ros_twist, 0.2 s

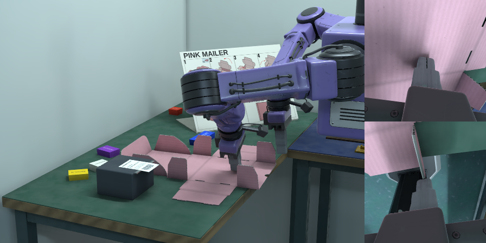R 285 -147 51, -11 0 -99, 3 -100 0, 0. L 391 -37 22, 1 -42 -91, 3 -90 42, 0. Base. Camera -125 1537 632, 38 -88 -28, -92 -40 -1

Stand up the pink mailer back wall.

right_twist: {linear: {x: 0.010, y: -0.001, z: -0.027}, angular: {x: 0.00, y: 0.00, z: 0.00}}
right_gripper: {position: 0.000}
left_twist: {linear: {x: 0.011, y: -0.033, z: -0.029}, angular: {x: 0.00, y: 0.00, z: 0.00}}
left_gripper: {position: 0.005}
cmd_vel: {linear: {x: 0.000, y: 0.000}, angular: {z: 0.00}}
